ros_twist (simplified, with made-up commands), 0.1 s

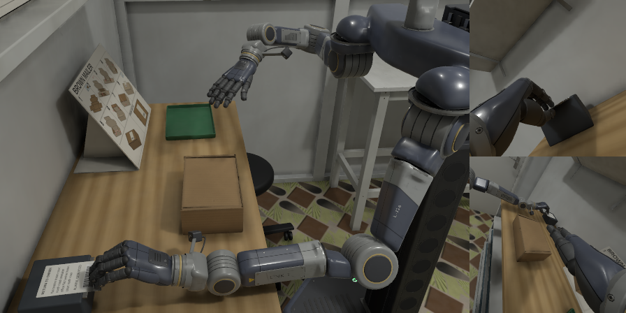R 410 -197 179, 16 20 -97, 62 74 26, 30, tips 57 103 74, 27 143 96, 4 154 102, -17 145 98, -40 123 85. L 761 278 78, 91 -1 -41, -41 0 -91, 2, tips 16 -36 125, 21 -54 126, 4 -54 126, -13 -56 122, -27 -58 109. Base. Camera 595 849 678, -14 -84 -53, -99 16 0

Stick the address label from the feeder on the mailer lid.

right_twist: {linear: {x: 0.000, y: 0.000, z: 0.000}, angular: {x: 0.00, y: 0.00, z: 0.00}}
right_gripper: {position: 0.029}
right_thumb: {thumb_x: -0.015, thumb_y: 0.008, thumb_z: 0.001}
right_index: {index_x: 0.000, index_y: 0.000, index_z: 0.000}
right_middle: {middle_x: 0.000, middle_y: 0.000, middle_z: 0.000}
right_ring: {ring_x: 0.000, ring_y: 0.000, ring_z: 0.000}
right_little: {little_x: 0.000, little_y: 0.000, little_z: 0.000}
left_twist: {linear: {x: -0.010, y: 0.007, z: 0.008}, angular: {x: 0.00, y: 0.00, z: 0.00}}
left_gripper: {position: 0.000}
left_thumb: {thumb_x: -0.009, thumb_y: -0.022, thumb_z: 0.000}
left_index: {index_x: 0.001, index_y: -0.038, index_z: -0.003}
left_middle: {middle_x: -0.001, middle_y: -0.028, middle_z: 0.006}
left_ring: {ring_x: 0.000, ring_y: 0.000, ring_z: 0.000}
left_little: {little_x: 0.000, little_y: 0.015, little_z: 0.000}
cmd_vel: {linear: {x: 0.000, y: 0.000}, angular: {z: 0.00}}
